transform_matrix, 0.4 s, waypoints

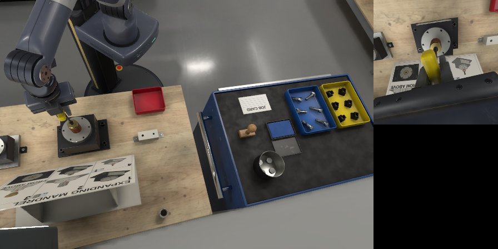R 230 -474 242, 0 -1 -100, 59 81 -1, 17. Base. Camera 631 -583 936, -9 39 -92, 84 52 14
matrix: -0.806 0.592 -0.001 0.230 0.592 0.806 -0.010 -0.474 -0.005 -0.009 -1.000 0.242; gripper: 0.017
base: 0.000 0.000 0.000

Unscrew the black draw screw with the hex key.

matrix: -0.897 0.441 0.005 0.229 0.441 0.897 -0.005 -0.474 -0.006 -0.002 -1.000 0.252; gripper: 0.000
